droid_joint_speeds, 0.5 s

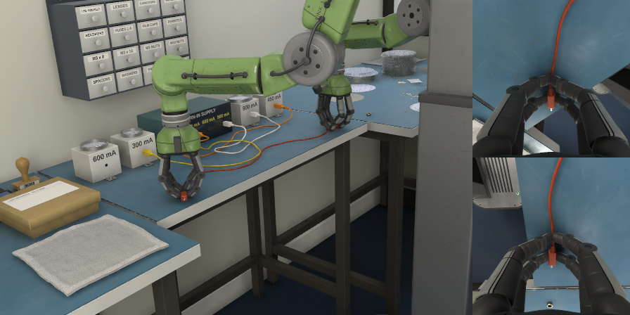R joints 13 -28 46 65 31 -100 18, 377 -266 775, 0 0 -100, 100 -1 0, 0, tips 18 -3 146, 18 8 147, -18 13 146, -18 -10 146. L joints 19 -12 20 80 146 107 174, 393 306 775, 0 0 -100, -69 -73 0, 0, tips 19 3 146, 18 -7 147, -18 -12 146, -18 12 146. Torso joints 811. Base. Camera -485 1035 1248, 66 -67 -34, -73 -68 -7

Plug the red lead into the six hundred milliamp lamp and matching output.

[-0.07, -0.12, 0.19, 0.12, 0.11, -0.24, 0.07, 1.00, 0.000, 0.000, 0.000, 0.000, 0.000, 0.000, 0.000, 0.000, 0.000, 0.000, 0.000, 0.000, 0.00, -0.04, 0.19, 0.07, -0.16, 0.32, -0.57, 1.00, 0.000, 0.000, 0.000, 0.000, 0.000, 0.000, 0.000, 0.000, 0.000, 0.000, 0.000, 0.000, 0.000, 0.000, 0.000, 0.000]
